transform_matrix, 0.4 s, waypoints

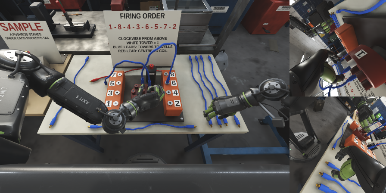R 309 -321 911, 1 -1 -100, 0 100 -1, 40, tips 15 19 124, 24 74 125, 6 74 125, -10 40 66, -21 39 59. L 404 -27 1012, 98 -10 -17, 12 99 10, 47, tips 15 -16 125, 24 -77 126, 6 -78 125, -10 -40 64, -22 -39 58. Base. Head 0 57. Camera 92 -2 1428, 54 0 -84, 0 -100 0
right matrix: -1.000 0.002 0.006 0.309 0.002 1.000 -0.005 -0.321 -0.006 -0.005 -1.000 0.911; gripper: 0.040; thumb: 0.015 0.019 0.124; index: 0.024 0.074 0.125; middle: 0.006 0.074 0.125; ring: -0.010 0.040 0.066; little: -0.021 0.039 0.059
left matrix: -0.156 0.122 0.980 0.404 0.117 0.988 -0.104 -0.027 -0.981 0.099 -0.168 1.012; gripper: 0.047; thumb: 0.015 -0.016 0.125; index: 0.024 -0.077 0.126; middle: 0.006 -0.078 0.125; ring: -0.010 -0.040 0.064; little: -0.022 -0.039 0.058
base: 0.000 0.000 0.000
head: 0.000 0.999

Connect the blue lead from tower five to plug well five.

right matrix: -1.000 0.003 0.006 0.310 0.003 1.000 -0.006 -0.321 -0.006 -0.006 -1.000 0.911; index: 0.024 0.075 0.125
left matrix: -0.160 0.510 0.845 0.390 0.309 0.839 -0.448 0.021 -0.938 0.189 -0.292 1.025; gripper: 0.046; ring: -0.010 -0.040 0.066; little: -0.022 -0.039 0.060
